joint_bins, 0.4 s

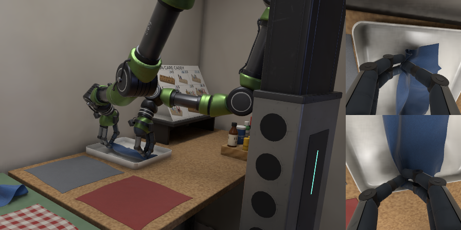R joints -24 7 87 32 -85 105, 462 -5 842, 1 -12 -99, 15 -98 12, 0, tips 0 -6 143, 12 6 145, -12 5 145. L joints -10 30 51 45 -67 95, 654 35 841, 8 -8 -99, 15 -98 9, 0, tips 0 6 141, 12 -7 144, -12 -6 144. Torso joints 715. Base. Camera -419 752 1226, 69 -70 -19, -71 -71 6

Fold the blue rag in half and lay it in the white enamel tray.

141 125 145 134 109 126 0 128 128 128 128 128 128 128 128 128 118 131 139 117 124 148 0 128 128 128 128 129 127 128 128 128 128 128 128 128
